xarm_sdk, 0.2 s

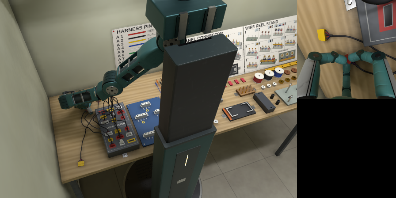R 355 330 794, 22 -20 -95, -63 72 -30, 7, tips 0 -8 132, 12 7 137, -12 7 136. Base. Camera -630 386 1924, 61 -26 -75, -38 -93 2
arm.set_servo_cartesian([355.3, 329.9, 794.5, -162.7, 2.1, -138.4])
arm.set_gripper_position(41)
arm.move_thumb(0.0, -8.3, 131.5)
arm.move_index(11.9, 6.9, 136.8)
arm.move_middle(-11.7, 6.8, 136.3)
base.move(0.0, 0.0, 0.0)

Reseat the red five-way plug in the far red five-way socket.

arm.set_servo_cartesian([355.1, 329.8, 794.8, -162.7, 2.2, -138.4])
arm.set_gripper_position(0)
arm.move_thumb(0.0, -6.3, 130.5)
arm.move_index(-2.1, -1.1, 125.1)
arm.move_middle(1.2, -0.2, 125.8)
